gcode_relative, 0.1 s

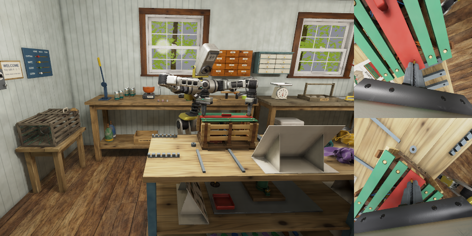R 420 -182 1048, 0 0 -100, -85 -52 0, 3. L 537 130 1048, 0 0 -100, -53 85 0, 3. Base. Camera 1565 -887 1403, -88 38 -28, 40 92 1

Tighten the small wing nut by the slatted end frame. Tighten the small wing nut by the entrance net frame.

T1 G91 G1 X0.0 Y0.0 Z0.0 A0.0 B0.0 C0.0 S30.0
T2 G91 G1 X0.0 Y0.0 Z0.0 A0.0 B0.0 C0.0 S30.0
